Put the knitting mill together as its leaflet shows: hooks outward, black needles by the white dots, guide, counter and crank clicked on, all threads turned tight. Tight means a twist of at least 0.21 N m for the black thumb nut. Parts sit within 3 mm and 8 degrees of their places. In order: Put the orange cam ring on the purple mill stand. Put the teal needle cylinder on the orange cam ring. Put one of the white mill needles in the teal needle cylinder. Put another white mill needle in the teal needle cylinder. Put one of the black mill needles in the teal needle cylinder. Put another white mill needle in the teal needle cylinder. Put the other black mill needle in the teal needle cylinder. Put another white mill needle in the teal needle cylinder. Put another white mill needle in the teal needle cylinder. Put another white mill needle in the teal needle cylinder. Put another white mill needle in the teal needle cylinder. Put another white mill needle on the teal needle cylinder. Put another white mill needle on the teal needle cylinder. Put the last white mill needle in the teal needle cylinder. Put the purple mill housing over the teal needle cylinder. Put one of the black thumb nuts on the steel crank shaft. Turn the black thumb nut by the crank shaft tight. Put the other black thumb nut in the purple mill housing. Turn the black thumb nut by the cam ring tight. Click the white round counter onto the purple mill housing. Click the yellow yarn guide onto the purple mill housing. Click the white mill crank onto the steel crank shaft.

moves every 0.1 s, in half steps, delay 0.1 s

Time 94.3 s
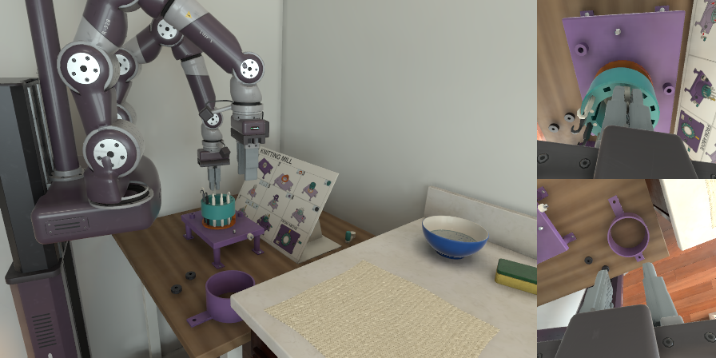C519 R488565445500600500537500407037e431470434 L454606531499600499593501537007e427483527

L497508501
hold
hold
hold
L498500499501500498510
L498500499501500498506
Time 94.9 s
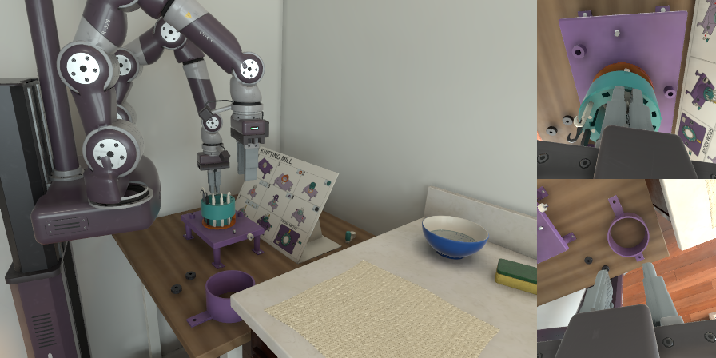C519 R488565445499600500537500407037e431470434 L454608531499600499593501537007e429485527

hold
hold
L497486501
L497464501500502500500
L496444507500514500500
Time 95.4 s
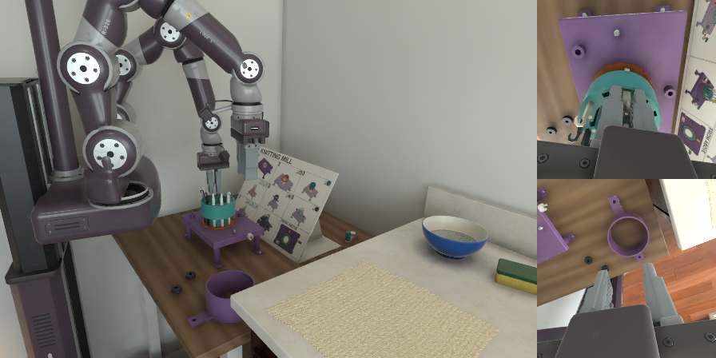C519 R488565445499600500537500407037e431470434 L454607531500600499593500537013e429484527

L491426518499534502500
L483420532501560503500
L479422543502582501500
L478424550502596501500
L477426551502600501500
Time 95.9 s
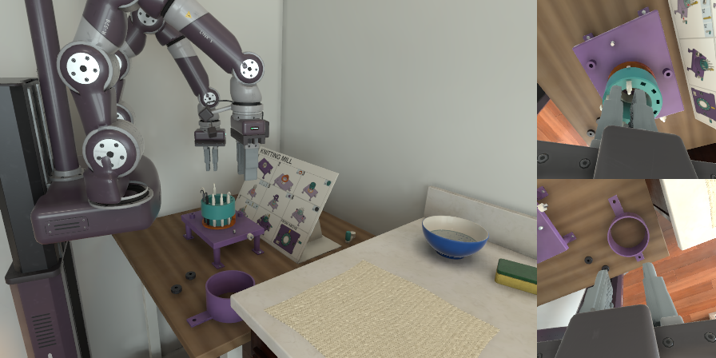C519 R488565445499600500537500407037e431470434 L452589538500600499600500496013e412474527

L475426552503600504500
L475426552503600504500
L479432548502594501500
L484444539502578501500
L488462527501552503500
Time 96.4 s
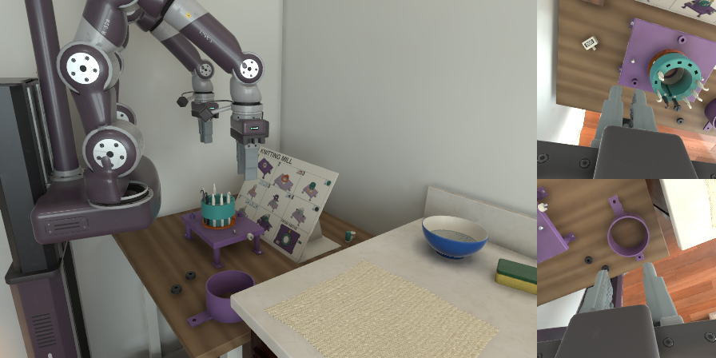C519 R487565445499600500537500407037e431470434 L446569551501600500557499418013e397468525

L493482512501524503500
L498496504502506501500
hold
hold
R498494499 L498494499e500494500
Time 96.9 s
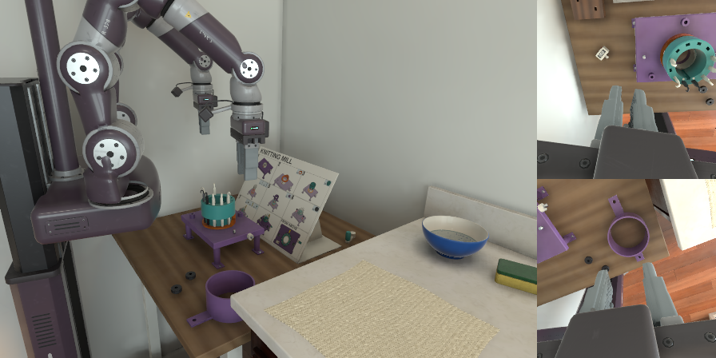C519 R488565445500600500537500407037e431470434 L445564555500600500537500407013e395468525

R498480499e500482500 L498480499e502478501
R500464500e500466500 L498464499e502462501
R500458500e500456500 L498458499e504456502
R498460499e500458500 L500460500e502460501
R498472499e500470500 L500472500e500474500
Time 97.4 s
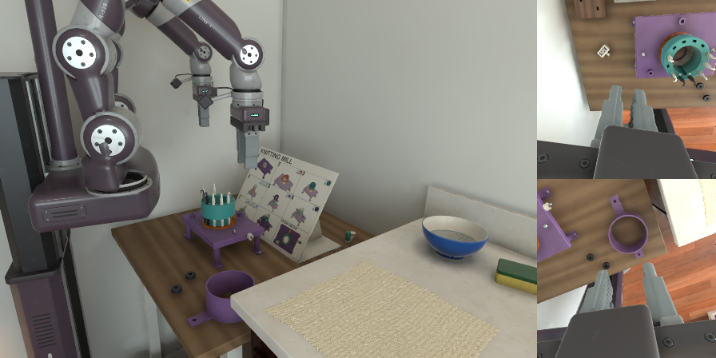C519 R488557445500600500537500407037e431463434 L445557555500600500537500407013e395461525

Le498490499
hold
L498498499
hold
hold
L512518524500482500504
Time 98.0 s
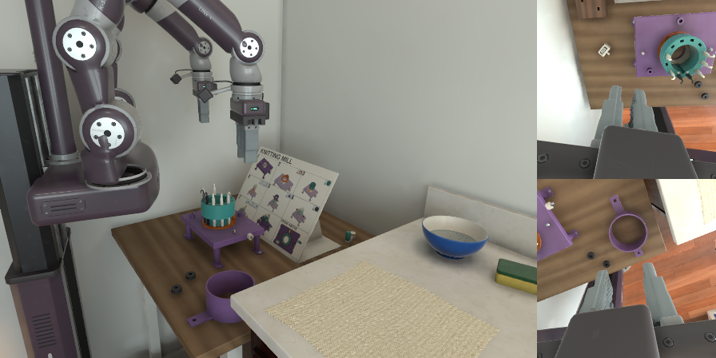C519 R488555445500600500537500407037e431460434 L445554555500600500537500407013e395458525

L528540551500460500500
L541558573500440500500
R501498503 L551568588500428500500
L553572593501426498500
L550572594501424498500
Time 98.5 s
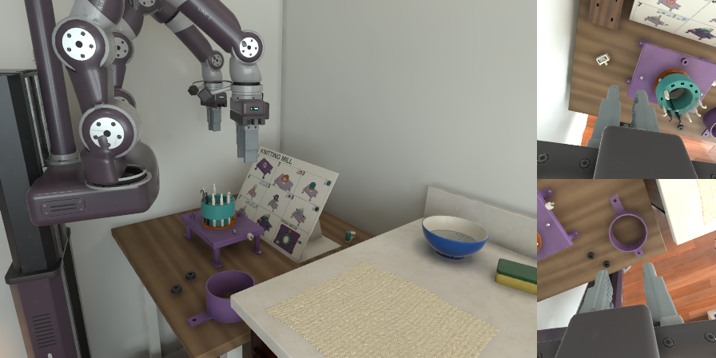C519 R488555445500600500537500407037e431460434 L453566569499600499571500429017e410464537

L548572593503422499500
L549572591504424497500
L551572592504424497500
L551572592504422497500
L551572592504424497500
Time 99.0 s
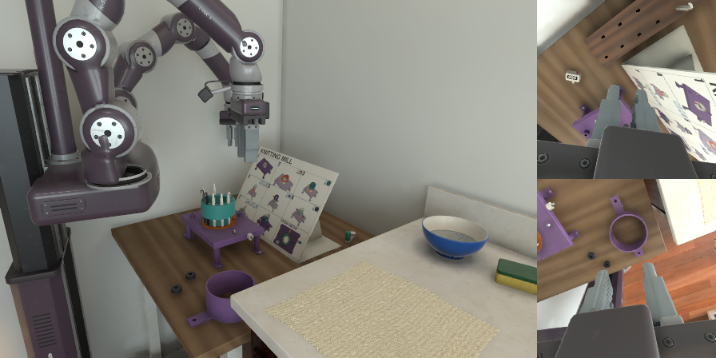C519 R488555446500600500537500407037e431460434 L467586594499600499600501492017e428483558

L549572591504426497500
L542572579504434497500
L534572563504446497500
L521566538504468497500
L509560518502486496500
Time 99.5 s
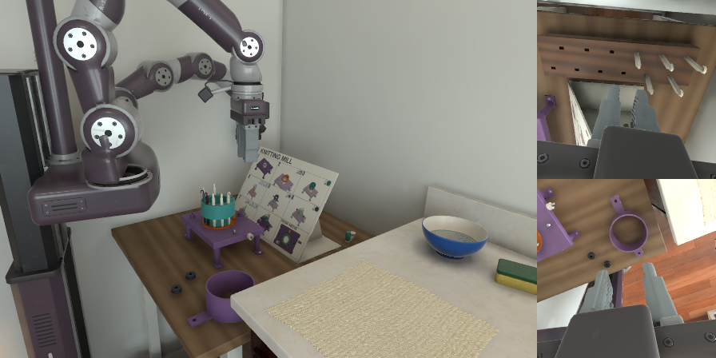C519 R488555446500600500537500407037e431460434 L479606616499600499585502552017e439511573

L502548505502494496500
L500536500
L500520500503500499500
hold
hold
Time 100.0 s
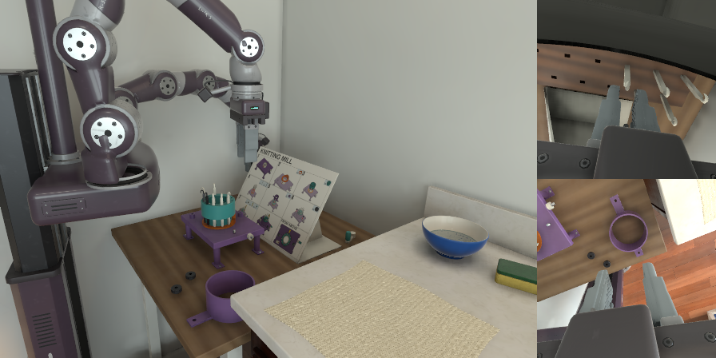C519 R488555446500600500537500407037e431460434 L480618618500600500581500558017e440523576

L497498496
hold
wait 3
L499496497
hold
hold
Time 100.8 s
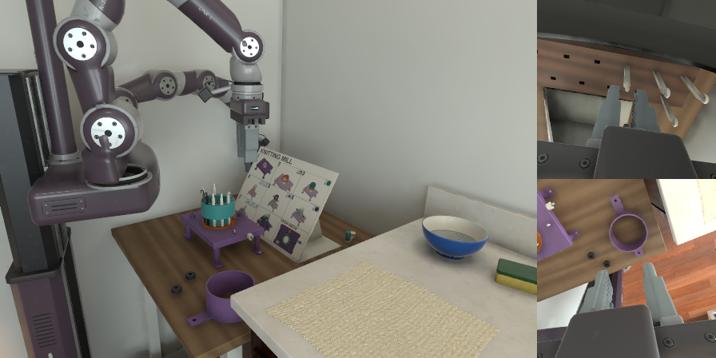C519 R488555446500600500537500407037e431460434 L480618618500600500581500558017e440522576

hold
L498510499
L500524500
L500536500
L500538500
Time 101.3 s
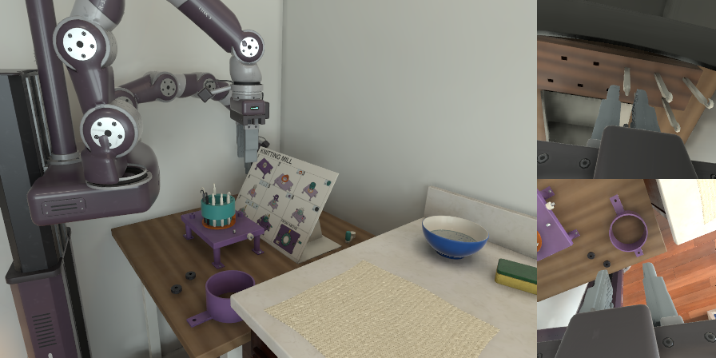C519 R488555446500600500537500407037e431460434 L480621618500600500581500558017e440525576

L499534497
L499526497
L499514497
hold
hold
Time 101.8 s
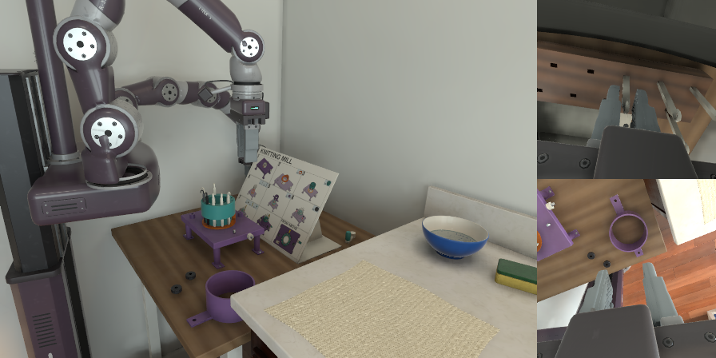C519 R488555446500600500537500407037e431460434 L480629618500600500581500558017e441532576

hold
L498496499500500500483
hold
hold
hold
L497486496
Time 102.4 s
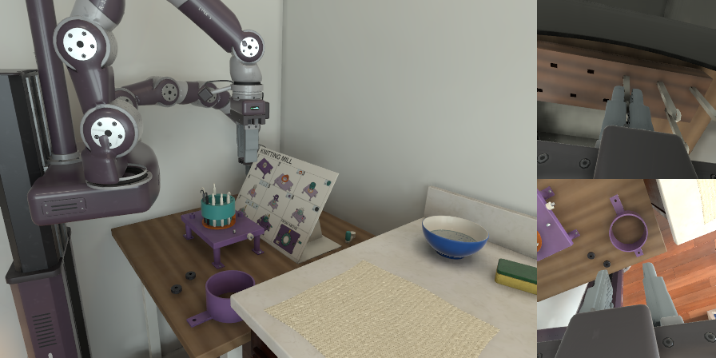C519 R488555446500600500537500407037e431460434 L480629618500600500581500558007e441532576

L497464496
L498440499
L499422497
L495412488500502500500
L492412473499506502500
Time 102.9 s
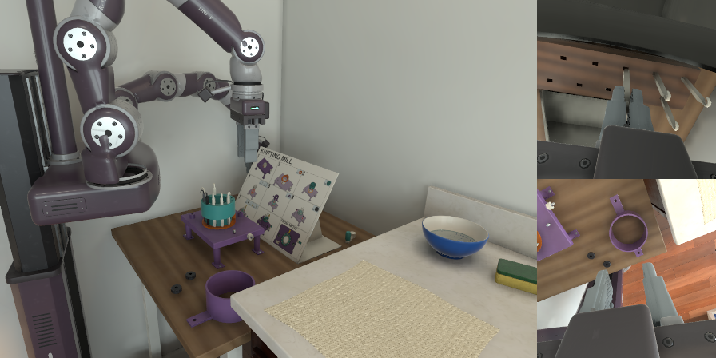C519 R488555446499600500537500407037e431460434 L480618618500600500581500558007e440522576

L488416446499514502500
L481424416497524501500
L476432395497530501500
L473442384499532502500
L470454376499532502500
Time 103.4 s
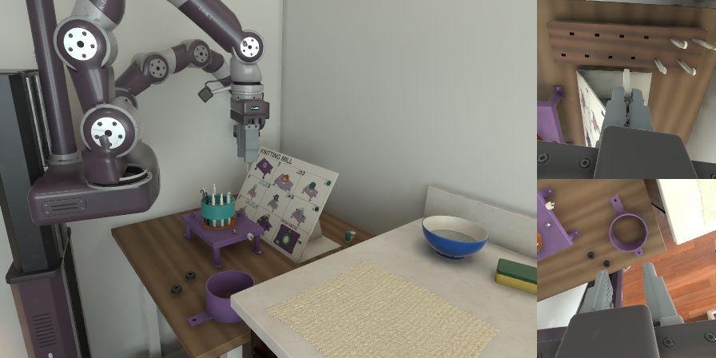C519 R488555446499600500537500407037e431460434 L477597602501600501590499544007e436496565

L470466373496532503500
L470476373496532503500
L470482371497532501500
Re500502500 L470486369497532501500e484454433
L468486368499532502500
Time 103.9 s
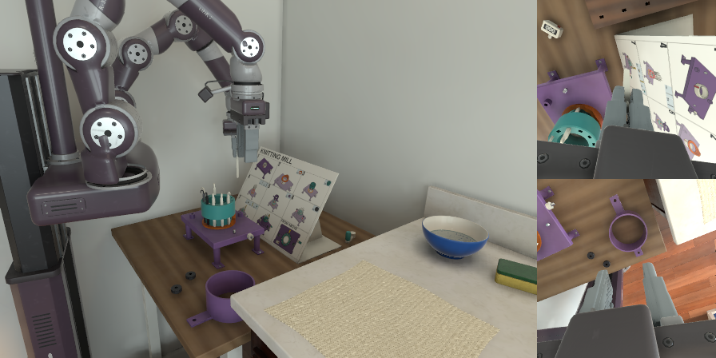C519 R488555446499600500537500407037e431460434 L469588569501600501599499516007e430478545

L469488371499532502500
L470492376497532501500
L474500396496526500500
L482508427496518500500
L490510459497512501500
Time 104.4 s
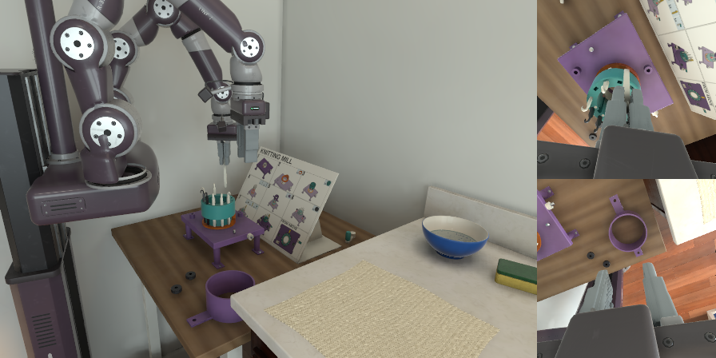C519 R488555445499600500537500407037e431460434 L462586537500600502599500488007e425470528

L495506484
hold
hold
hold
L497500501500498500500
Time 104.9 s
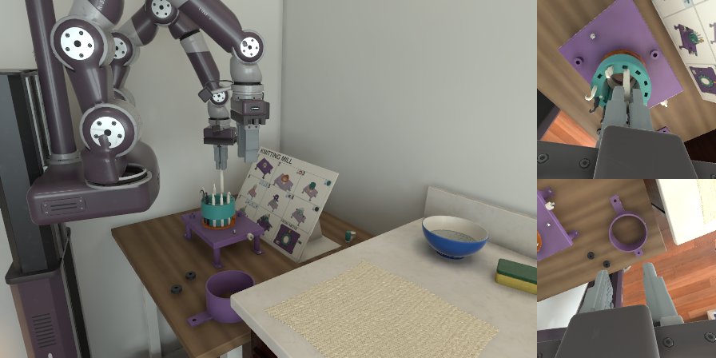C519 R488555445499600500537500407037e431460434 L461588532500600500599500483007e425470525

L496504503
L496514503500498500500
L496524500
L496538500498498499500
L498550499
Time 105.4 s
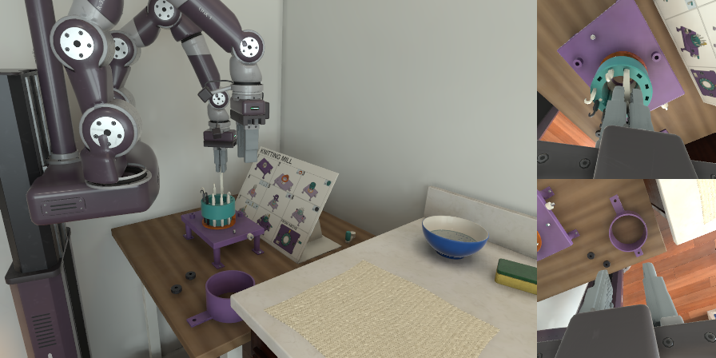C519 R488555445500600500537500407037e431460434 L460591532500600500599500485007e427472526

L500554500
L500552500
L498538499
L498522499
L497510501
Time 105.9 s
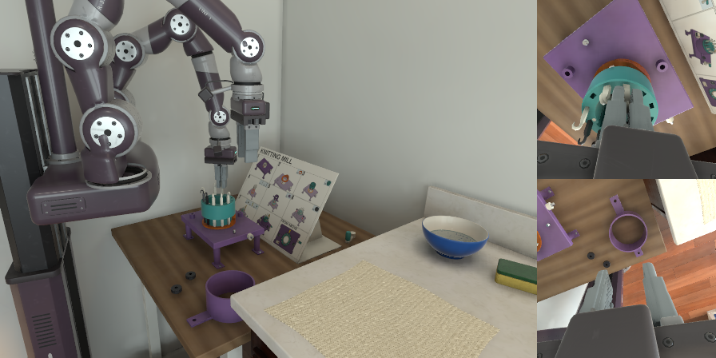C519 R488555445500600500537500407037e431460434 L460604532500600500599500485007e437481528

hold
hold
hold
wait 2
L497500501
hold
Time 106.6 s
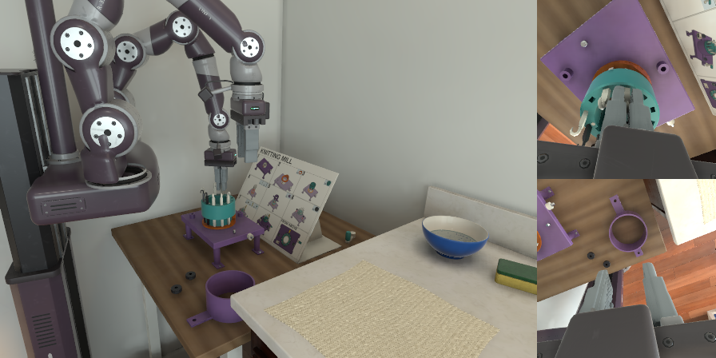C519 R488555445499600500537500407037e431460434 L460606532500600500599500485007e437482528

hold
L497500501502500501510
L497500501502500501505
hold
hold
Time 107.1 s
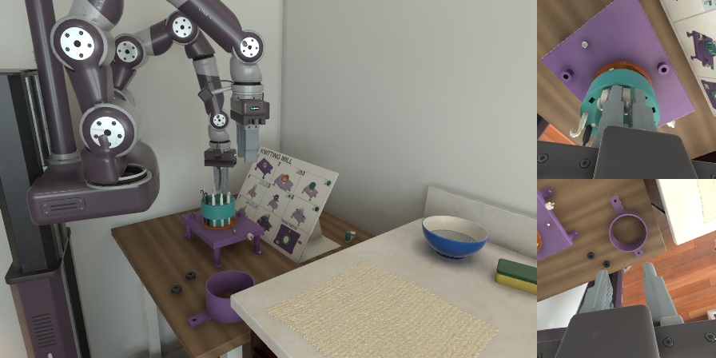C519 R488555445499600500537500407037e431460434 L460606532500600500599500485012e438482528

L498488499
L498470499
L493446505500508500500
L488428514500518500500
L480414526500534500500
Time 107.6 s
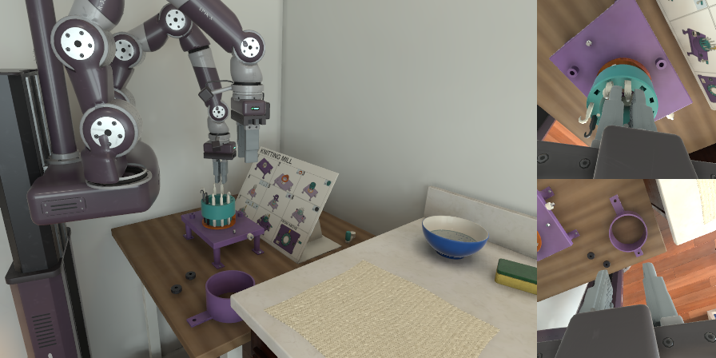C519 R488555445499600500537500407037e431460434 L460598533500600500598500481012e433477527

L471406541500552500500
L465404549502562501500
L461404552501568503500
L460402554501570503500
L460402554501570503500
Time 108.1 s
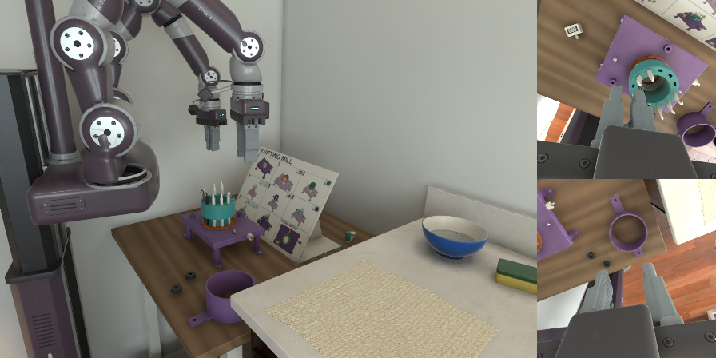C519 R488555445499600500537500407037e431460434 L452572544501600499575499434012e411463528

L465412549503564504500
L471426541503554504500
L479448527501538503500
L489476512
L498494504502504501500
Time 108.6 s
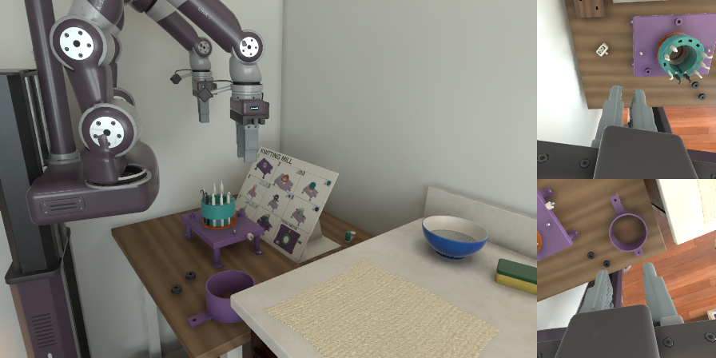C519 R487555445500600500537500407037e431460434 L445554555501600499537499407012e395457525

hold
hold
hold
B501501500
B508506501
B520515503
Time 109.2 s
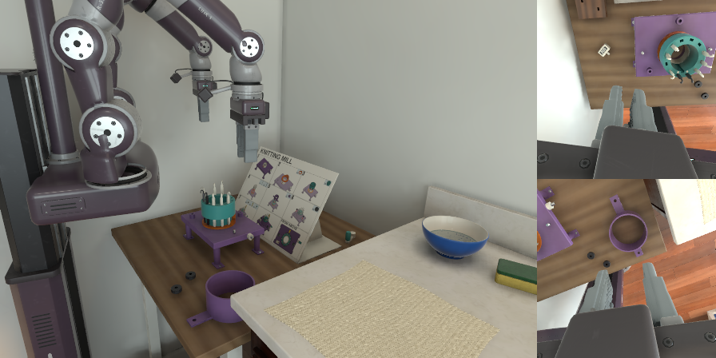C519 R488555445500600500537500407037e431460434 L445554555500600500536500407012e395457525

B531524505
L508506515 B536529506
B535528506
B529523504
B516512502
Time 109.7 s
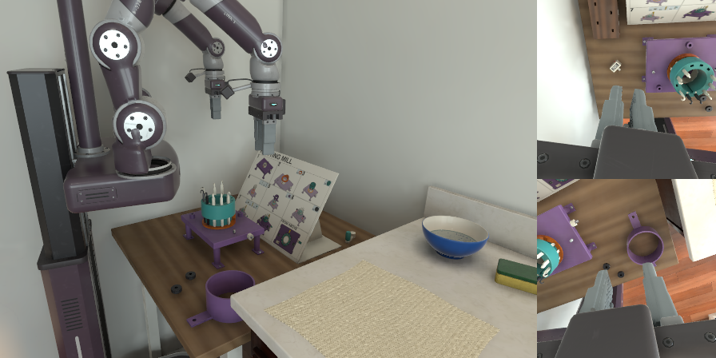C519 R499555465499600500538500408037e441460451 L454554574500600500538500408012e404457542

hold
hold
hold
hold
hold
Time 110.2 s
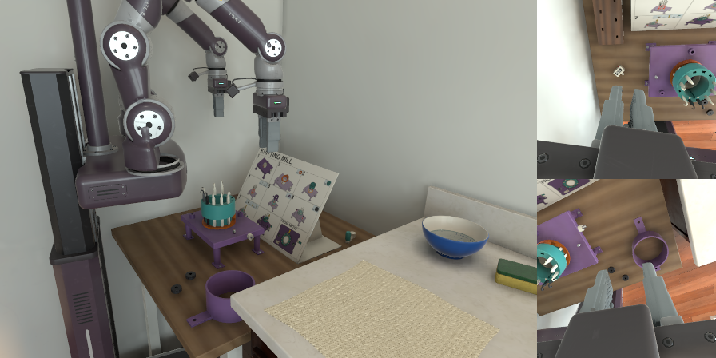C519 R499555467500600501539501408037e443460456 L454553576501600501538500408012e406457546

hold
hold
hold
hold
hold
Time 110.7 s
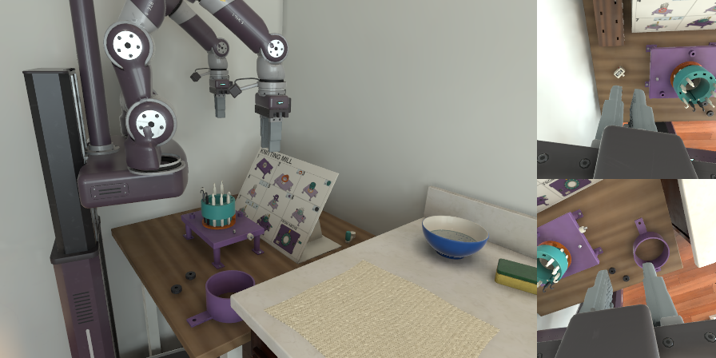C519 R501555469499600500539500408037e444460456 L455554577500600500538500408012e406457546

R499504502 L499504502
R499514502e500516500 L499514502e500516500
R500522500e498524499 L500522500e498526499
R498516499e498522499 L499518497e498522499
R498506499 L498506499
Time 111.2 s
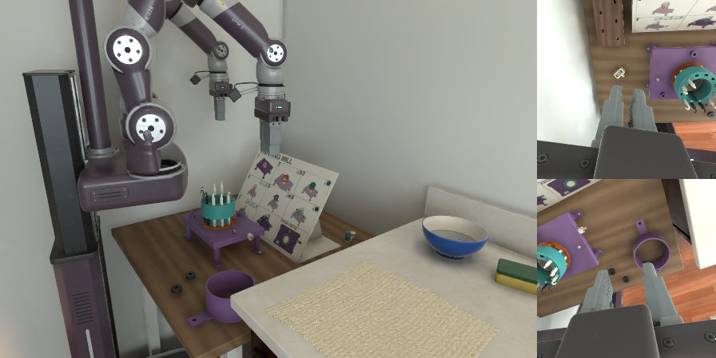C519 R501558469500600500539500408037e444463456 L455557577500600500538500408012e406460546

hold
hold
hold
L518522516500480500505
L539548534500458500500
